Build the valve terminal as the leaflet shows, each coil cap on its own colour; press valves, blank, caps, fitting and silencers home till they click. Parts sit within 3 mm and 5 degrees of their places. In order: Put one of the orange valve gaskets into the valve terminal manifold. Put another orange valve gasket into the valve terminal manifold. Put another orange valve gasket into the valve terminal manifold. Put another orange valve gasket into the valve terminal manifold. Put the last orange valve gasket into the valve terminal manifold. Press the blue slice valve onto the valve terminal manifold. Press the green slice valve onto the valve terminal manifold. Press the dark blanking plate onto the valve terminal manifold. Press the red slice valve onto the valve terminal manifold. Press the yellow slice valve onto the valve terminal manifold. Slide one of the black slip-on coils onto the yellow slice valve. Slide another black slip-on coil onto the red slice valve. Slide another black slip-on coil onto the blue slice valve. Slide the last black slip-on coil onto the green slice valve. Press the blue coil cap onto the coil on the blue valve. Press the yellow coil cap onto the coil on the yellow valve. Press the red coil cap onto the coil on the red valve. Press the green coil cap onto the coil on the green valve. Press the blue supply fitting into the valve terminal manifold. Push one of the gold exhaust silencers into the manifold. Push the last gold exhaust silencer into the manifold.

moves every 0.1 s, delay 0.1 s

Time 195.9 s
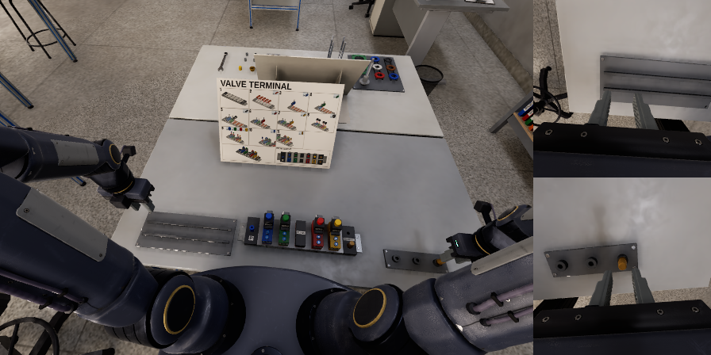C557 R625668293500600499599500490028e594542270 L411653324500600499599500490032e424533277 E506557

hold
hold
R500510500
R501520502
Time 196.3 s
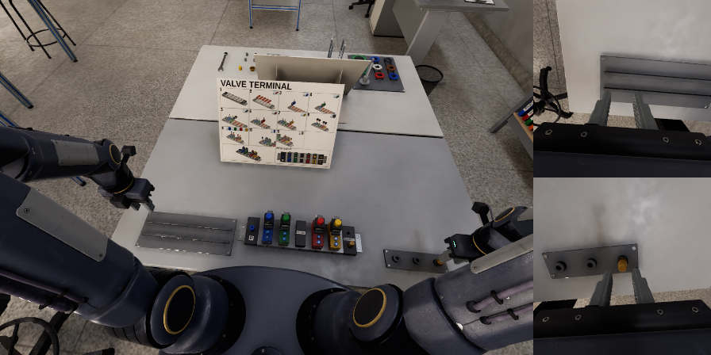C557 R625668293500600499599500490028e594542270 L411653324500600499599500490032e424533277 E506557

R501521501
R500514500500500500472
R499507499
hold
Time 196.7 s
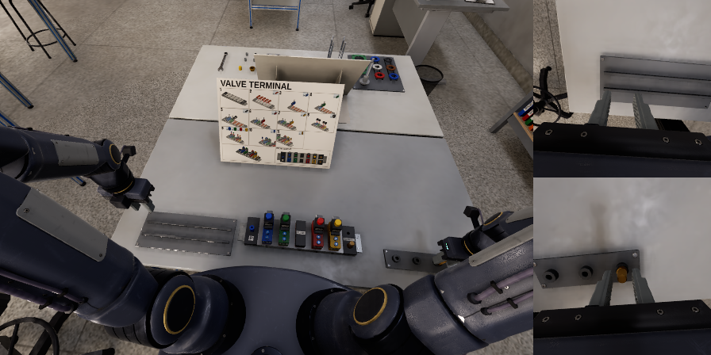C557 R625677294500600499599500490028e599547276 L411653324500600499599500490032e424533277 E506557

hold
hold
R500499499
R500498499
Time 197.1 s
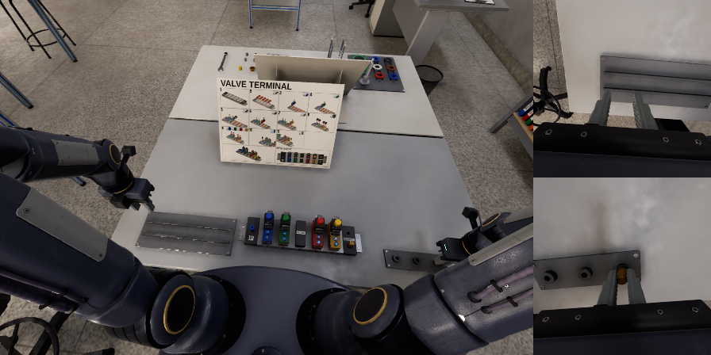C557 R625677293500600499599500489013e599547276 L411653324500600499599500490032e424533277 E506557

R500494499
R499489500
R494484501
R486480504
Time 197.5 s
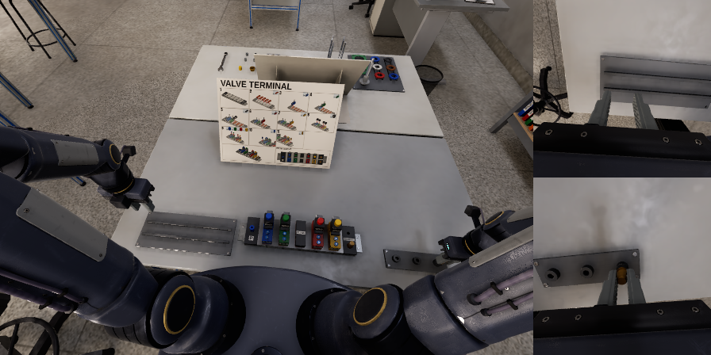C557 R625674294500600499599500489013e597545274 L411653324500600499599500490032e424533277 E506557

R470481509
R455485514
R446490518
R443494519
